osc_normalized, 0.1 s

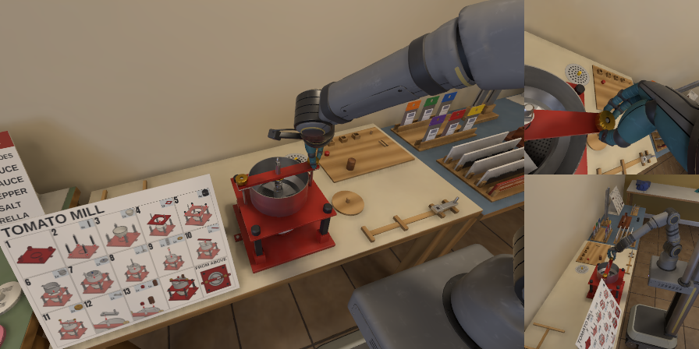R 463 128 1010, 0 0 -100, 77 -64 0, 23, tips 6 20 104, 19 57 105, 3 56 104. Base. Camera 40 370 1409, 71 -18 -68, -30 -95 -6

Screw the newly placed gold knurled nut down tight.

[0.000, 0.000, 0.000, 0.000, 0.000, 0.000, 0.13, 0.011, -0.022, 0.000, 0.000, 0.022, 0.000, 0.000, 0.020, 0.000, 0.000, 0.000, 0.000]
